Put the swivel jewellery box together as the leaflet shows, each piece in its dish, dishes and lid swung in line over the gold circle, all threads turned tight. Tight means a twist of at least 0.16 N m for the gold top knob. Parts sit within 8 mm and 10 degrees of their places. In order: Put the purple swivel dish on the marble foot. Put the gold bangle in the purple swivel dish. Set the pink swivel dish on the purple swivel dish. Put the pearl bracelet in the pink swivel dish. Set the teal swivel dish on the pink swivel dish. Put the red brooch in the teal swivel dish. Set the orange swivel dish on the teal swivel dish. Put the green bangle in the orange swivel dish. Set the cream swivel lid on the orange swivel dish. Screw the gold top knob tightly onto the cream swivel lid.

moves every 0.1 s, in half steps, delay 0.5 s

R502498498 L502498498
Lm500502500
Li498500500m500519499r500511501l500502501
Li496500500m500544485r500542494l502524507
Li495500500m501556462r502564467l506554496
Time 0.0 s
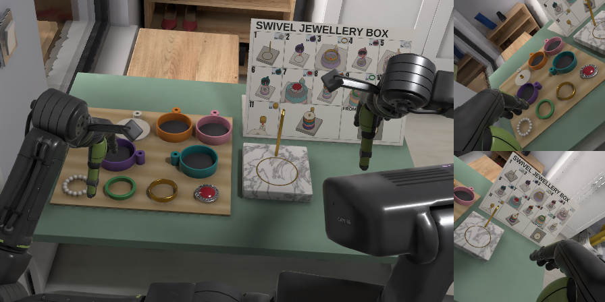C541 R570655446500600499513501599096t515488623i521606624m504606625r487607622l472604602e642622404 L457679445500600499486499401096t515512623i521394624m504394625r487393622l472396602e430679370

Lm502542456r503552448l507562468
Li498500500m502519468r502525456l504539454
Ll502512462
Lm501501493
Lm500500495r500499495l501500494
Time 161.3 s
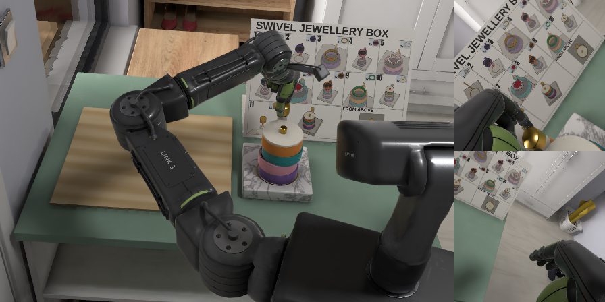C541 R625656443500600499529501596096t515488623i521606624m504606625r487607622l472604602e683632386 L547692517500600500467499406012t516472624i515432625m506457564r491459557l478459552e474659456

L498498498500594500500t502494499i501506499m500500497r500500497l500500498e440514472
L498498498500602500500t501495499i501504499m500500497r500499497l500500498
L501498496500600500500t500494499i501506499
L503498496500598500500t499493498i501509498m500499498r500499498l500499498
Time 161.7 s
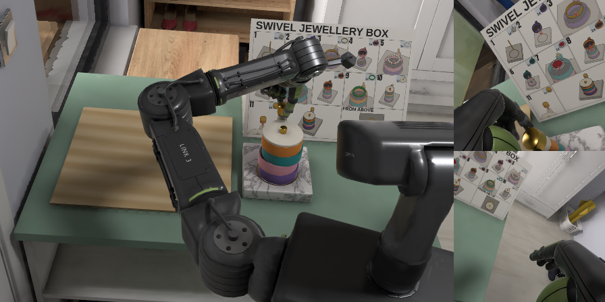C541 R625656443500600499529501596096t515488623i521606624m504606625r487607622l472604602e683632386 L547692517500600500528500404011t515471624i515433625m506457571r490459564l479461558e484656461

L503498496500596500500t500492498i502511497m500499498r500499498
L501498496500596500500t501490497i502513496m500499498l500499498
L501498496500598500500t502489497i503514496m500499498r500499498
L501498494500602500500i502513497
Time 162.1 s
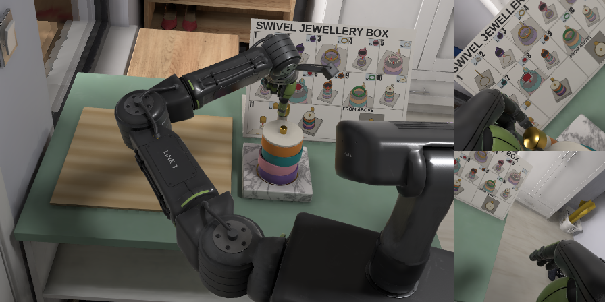C541 R625656442500600500529500596096t515488623i521606624m504606625r487607622l472604602e683632385 L547692518499600500466500406011t516471624i515433625m507457567r490459560l479460554e474659457

L501498494500596500500t501496499i501506499m500499500r500499500e579490535
L502498492500584502500t500501500i500499500m500501501r500501501l500500501
L502498492500534502500t500501500i500498500
L501498494500470502500
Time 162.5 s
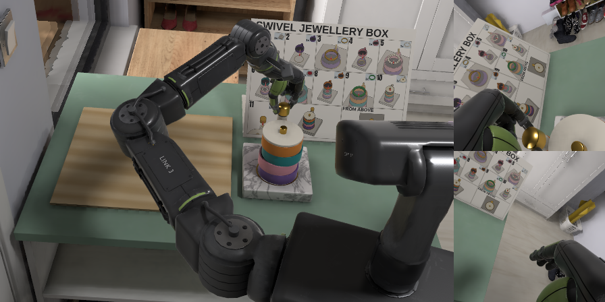C541 R625656443500600499529501596096t515488623i521606624m504606625r487607622l472604602e683632385 L547692518499600500412500453011t515470624i515432625m507456564r490458557l478459552e474664457

L496498497500424502500
L496496497500404500500i500502500
L500496498502400498500t501499500i500502500e435490467
L502498500502402498500
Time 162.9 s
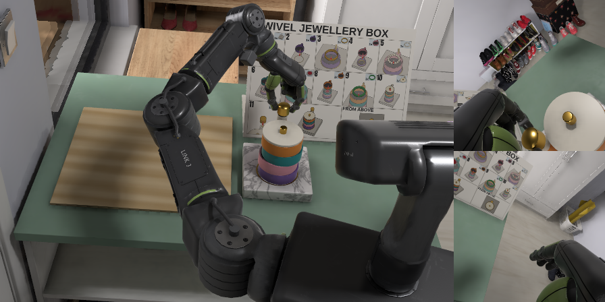C541 R625656443500600499529501596096t515488623i521606624m504606625r487607622l472604602e683632385 L547692518500600500402500521012t514471624i515432625m507455564r490458557l478459551e489663464

L500498500500404498500i500503500
L500498498500404498500
L500496498500404500500e517492509
L500496498500400500500i500503499
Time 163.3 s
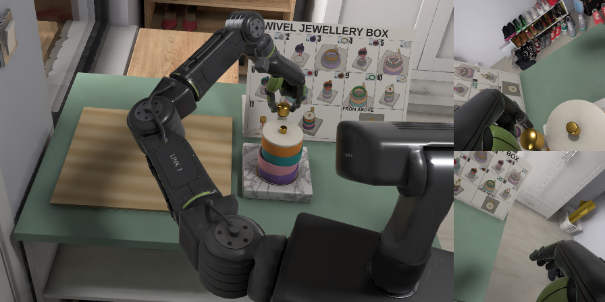C541 R625656442500600500529500596096t515488623i521606624m504606625r487607622l472604602e683632385 L547692517499600499403499477013t514472624i515430625m507456564r490459557l478459552e478664459

L500498498500394498500
L503496496500404498500e564476528
L503496496500422500500
L500496498500456502500
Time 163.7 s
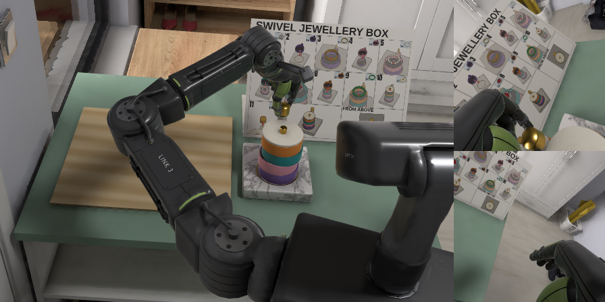C541 R625656443500600499529501596096t515488623i521606624m504606625r487607622l472604602e683632385 L547692517500600500444500417012t515472624i515432625m507456564r490459557l478459552e472661455

L498496498500484502500
hold
hold
L500500498500508500500m500500510r500501509l501502508
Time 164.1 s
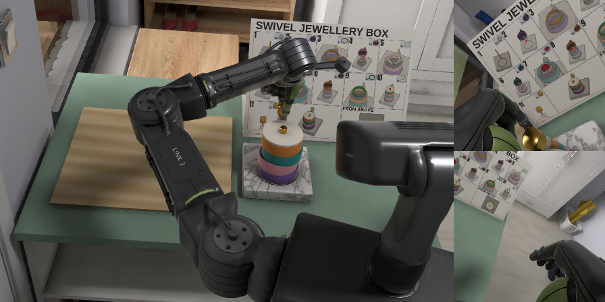C541 R625656443500600499529501596096t515488623i521606624m504606625r487607622l472604602e683632386 L547692518501600500516500401012t515472624i515433625m507456564r490459557l478459552e482658460

L500500498500518500500t500494499i501505499m500500509r500501507l501502506
L500500498500536500500m500500504r500500503l501501503
L500500498500554500500m500500497r500500497l500500498
L498498498498578500500i501505499m500500497e446512475
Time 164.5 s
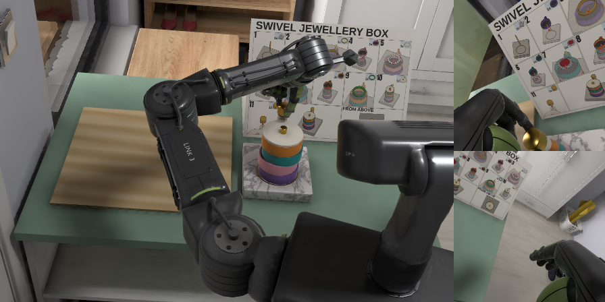C541 R625656443500600499529501596096t515488623i521606624m504606625r487607622l472604602e683632385 L547692518500600500535500406013t515473624i515432625m507456564r490459557l478459552e486657462

L498498498500598500500t500495499i501506499m500500497r500500497l500500498
L498498498500602500500t500493498i501507498m500500497r500499497l501499498
L498498498500598500500t500492498i501509498l501499498
L498498498500596498500t500491497i502511497m500500497r500499498l501499498
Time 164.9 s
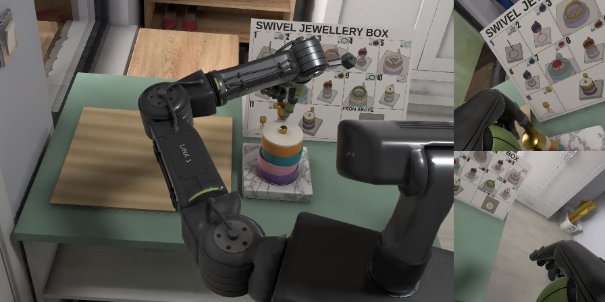C541 R625656442500600500529501596096t515488623i521606624m504606625r487607622l472604602e683632385 L547692518500600500521500402011t515471624i515433625m507457572r490460564l479461558e483658461

L500498498500594498500t500490497i502513497r499499498l500499498e513510509
L501498496500596500500t500489497i502514497m500499498
L501498496500602500500m500499498r499499498l500499498
L501498496500600500500t500494498i501508498m500500499r500500499l500500499
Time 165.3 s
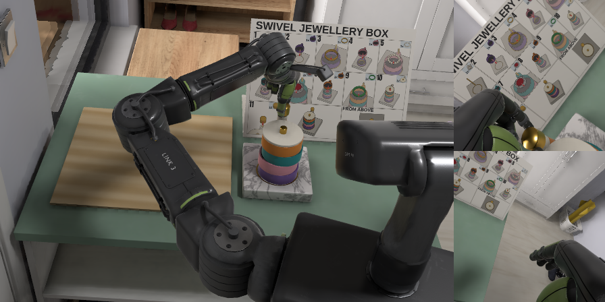C541 R625656442500600499529501596096t515488623i521606624m504606625r487607622l472604602e683632385 L547692517499600499455499411010t516470624i515433625m507457568r490459560l479460555e473661456

L501498494500590500500t501499500i501501500m500501501r500500501l500500501
L501498494500556500500t501501500i501498500
L501498496502494502500r500500501
L498498498502438502500i500499500e439504478
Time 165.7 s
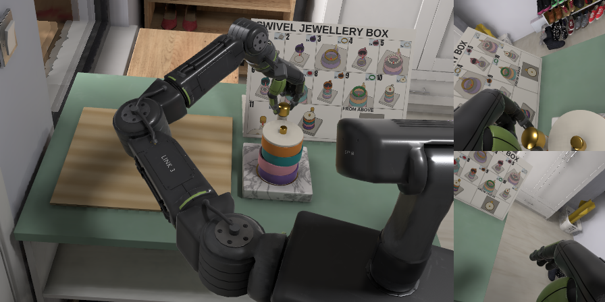C541 R625656443500600500529500596096t515488623i521606624m504606625r487607622l472604602e683631385 L547692518500600500407500463009t516469624i515433625m507456565r490458557l479459552e475664458

L496496497500410500500i499502500
L498496498500400498500
L500496500502400498500
L500498500502404500500i500504499e467478479
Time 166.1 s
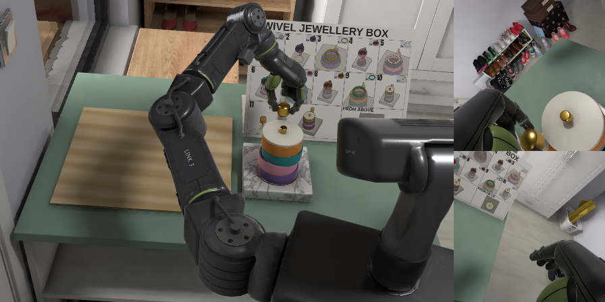C541 R625656443500600499529501596096t515488623i521606624m504606625r487607622l472604602e683631385 L547692518501600499403501524011t516471624i515433625m507457565r490458557l478459552e490664464

L500498500500404500500i501504499
L500496498500404498500i501505499e506496503
L500496498502402498500i501504499
L500498498500396500500t499502501i500502500m500500503r500501502l501501502
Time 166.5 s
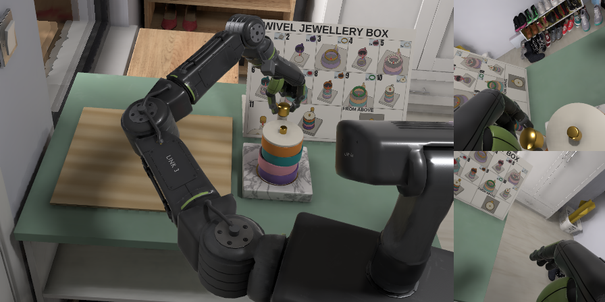C541 R625656442500600500529500596096t515488623i521606624m504606625r487607622l472604602e683632385 L547692517500600499406499466012t516471624i515431626m507457565r490458558l478459553e476664458

L500496498500400500500t499497499i500505499m499500509r500501508l501502506
L500496498500412500500t500491498i501510498m499499505r500501505l501502504
L500498498500462500500t502486496i502514496m500499499r500499500l500500499
L500498498500526500500i502512497m500500497r500500497l501500498
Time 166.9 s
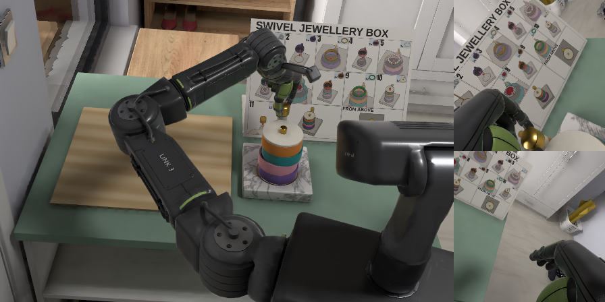C541 R625656443500600499529501596096t515488623i521606624m504606625r487607622l472604602e683632385 L547692517500600499453499412011t516471624i515432625m507457565r490458558l478459553e473661456

L500498498500574500500t504486496i502512497m500500497r500500497l501499498e451504478
L500498498500598500500t502491498i501508498m500500497r500500497l500499498
L501498496500604500500t501495499i500504499
L503498496500600500500t500495499i500506499m500499498l500500498
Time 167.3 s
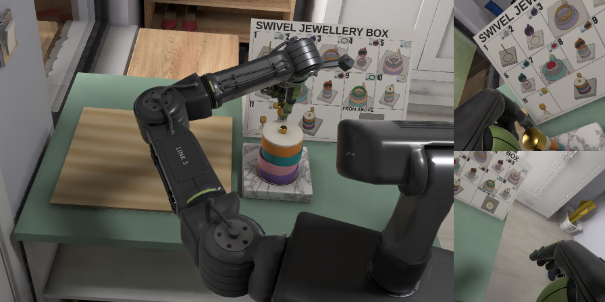C541 R625656443500600499529501596096t515488623i521606624m504606625r487607622l472604602e683632386 L547692518500600500524500403011t514472624i515433625m506457571r490460563l479461557e484659462

L503498496500596500500t500493499i501509498m500499498r500499498l500499498
L503498496500596500500t501491498i502511497m500499498
L503498494500596500500t502490498i502513497
L501498494500600500500t502489497i502514497r499499499
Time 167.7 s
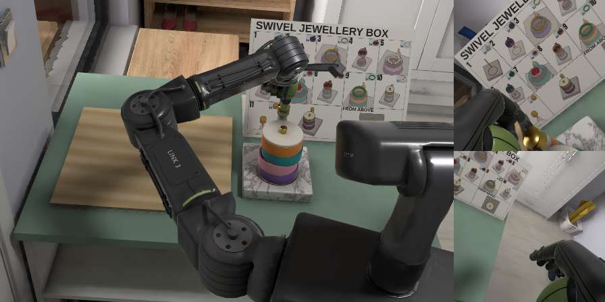C541 R625656442500600499529501596096t515488623i521606624m504606625r487607622l472604602e683632386 L547692518500600499481499402010t516470624i515434625m506457567r490459560l479460554e476660458

L501498494500602500500t502490497i502511497
L502498492500594500500t501497499i501505499r500500499e579488533
L502498490500578502500t500501500i500499500r501501500
L500498490500520502500t501502500i500498500
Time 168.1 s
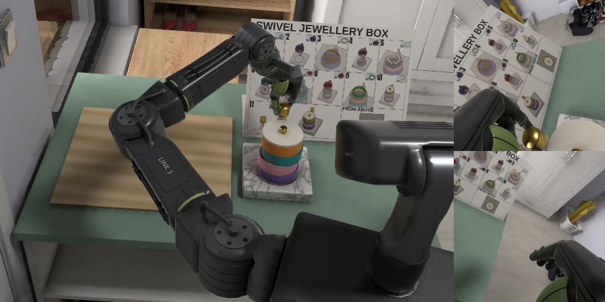C541 R625656443500600499529501596096t515488623i521606624m504606625r487607622l472604602e683632385 L547692518499600500420499441011t515470624i515433625m506455564r490458557l478459552e473664457

L499498494500458502500t501501500i500498500
L497498495500418502500
L496498497500402500500e427498468
L498498498500400500500t500502500i500501500m500501503r500501502l500501501
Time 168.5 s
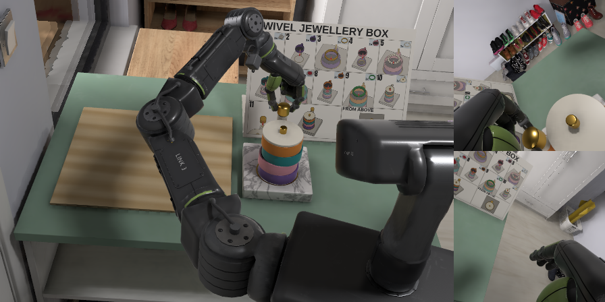C541 R625656443500600499529501596096t515488623i521606624m504606625r487607622l472604602e683631385 L547692518501600500400501510011t514470624i515433625m506455563r490458556l478458552e486665463

L500498498500404498500i500502500m500501504r499500503
L502498498500404498500l500501501
L500498498500406498500i500503500r500500502l500500502
L500496498500404498500e520496512
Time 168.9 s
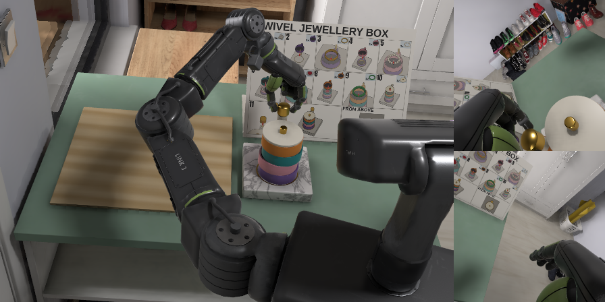C541 R625656442500600500529501596096t515488623i521606624m504606625r487607622l472604602e683631385 L547692517500600500400500492015t515473624i515431625m506455563r491459557l478458551e481666461

L500496498498398500500
L502498498498396500500i501503499m500500507r500501506l501502506
L502496498500406500500t501495499i501507498m500500506r500501505l501502505
L500496498502436500500t501490498i501511497m500500502r499500502l501501502
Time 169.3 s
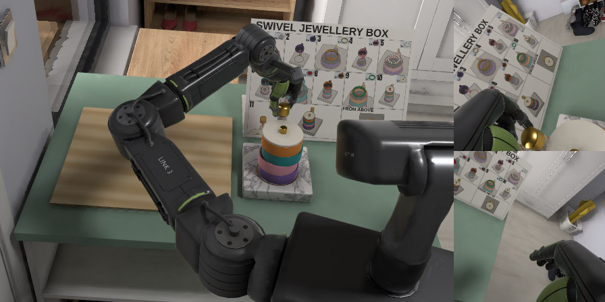C541 R625656442500600499529501596096t515488623i521606624m504606625r487607622l472604602e683632385 L547692517499600500433500426016t514474624i515431625m506456567r490459559l478459552e472663456

L501498496500500502500t502486497i502514497m500500497r500500497l501499497e504492501
L499498496498558502500i502513497l501499497
L497498495500590502500m500500497r500500497l501499498
L498498498500602500500t500489497i502514496m500500497r500500497l500500498
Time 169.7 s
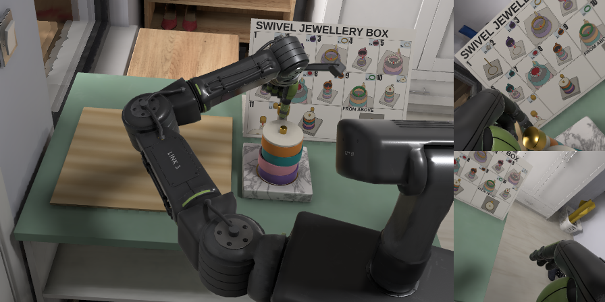C541 R625656443500600499529501596096t515488623i521606624m504606625r487607622l472604602e683632386 L547692517501600499502499400015t514474624i515432625m506457568r491460561l478460555e479661460

L500498498500602500500t499490497m500500497l500500498
L501498496500600500500m500500497r500500497l500500498
L499498496500596500500
L499498496498596500500i502514496m500499497r500499498l500499498
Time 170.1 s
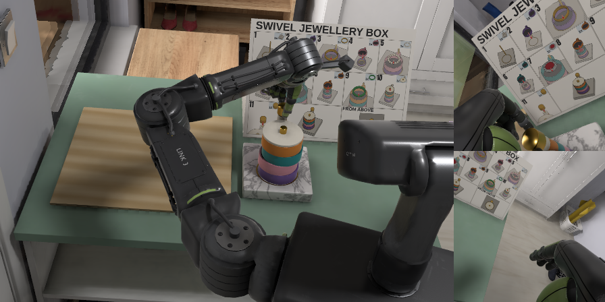C541 R626656443500600499529501596096t515488623i521606624m504606625r487607622l472604602e683632386 L547692518500600500508500400010t516471624i515434625m507457570r490460562l479460556e481661460

Re500500500 L499498496498598500500e539504522
L499498496498602500500
L499498494500598500500t500495499i501507499
L501498494500590500500t501500500i500501500m500501501r500501501l500501501
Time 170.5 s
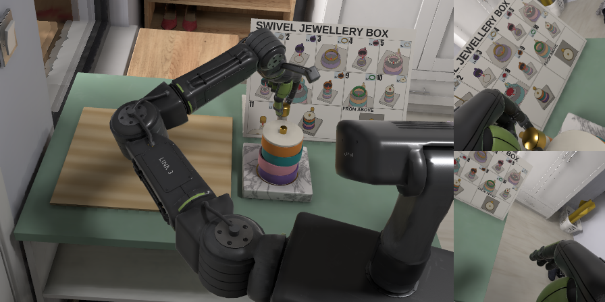C541 R625656443500600499529501596096t515488623i521606624m504606625r487607622l472604602e683632385 L547692518499600500437499422010t516470624i515434625m507457566r490460559l479460554e473665456

L501498494498546500500t501502500i500498500
L501498496498480500500
L498498498500432500500e435508477
L496496497500408500500
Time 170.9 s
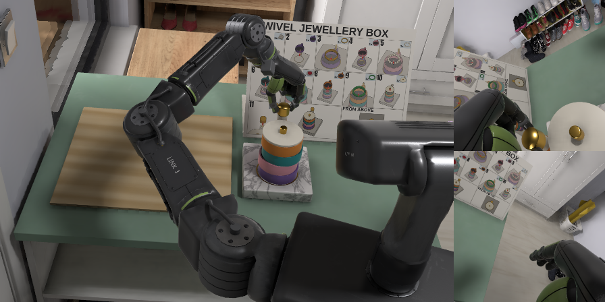C541 R625656443500600499529501596096t515488623i521606624m504606625r487607622l472604602e683632385 L547692518499600500401499485010t515470624i515434625m507456563r491459557l479459552e480666460

L498496498500400498500i500501500
L500498498500400498500
L502498498500402498500
L502498498502404500500i501503499
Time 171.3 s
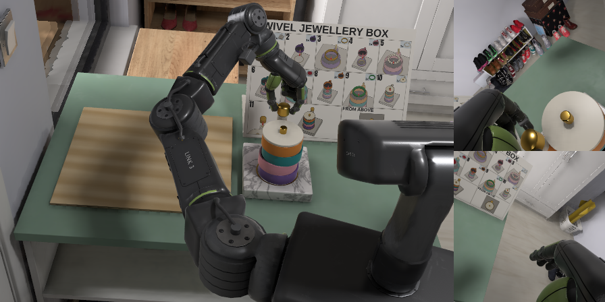C541 R626656443500600499529501596096t515488623i521606624m504606625r487607622l472604602e683632385 L547692518500600500401500515013t515473624i515432625m507457564r491460558l478460553e488666463

L500496498500406500500
L500496498500400498500i500503499
L500496498500396498500i500503500
L502498498500402500500i500503500
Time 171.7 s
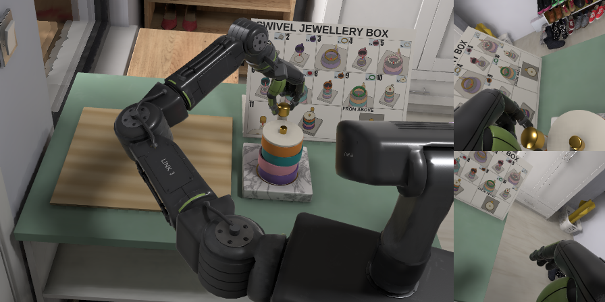C541 R625656442500600500529501596096t515488623i521606624m504606625r487607622l472604602e683632385 L547692517499600499416499446013t516472624i515430626m507457564r491460558l478460553e474666457

L502498498500416500500e564480527
L501498496500448500500
L501496496500480502500
hold
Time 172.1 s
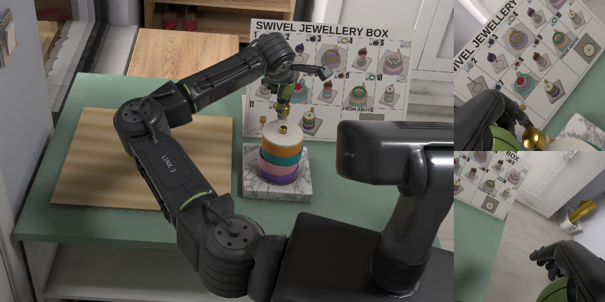C541 R625656443500600499529501596096t515488623i521606624m504606625r487607622l472604602e683632385 L547692517500600499475499403013t516472624i515431625m507457564r491460558l478460553e475663458

hold
L500500498500508500500t500501501i500501500m500500508r500500506l501501506
L500500498500518500500t500496500i501505499m499500509r499499507
L498500498500536500500t500493499i501508499m500499505r499499503l500500503
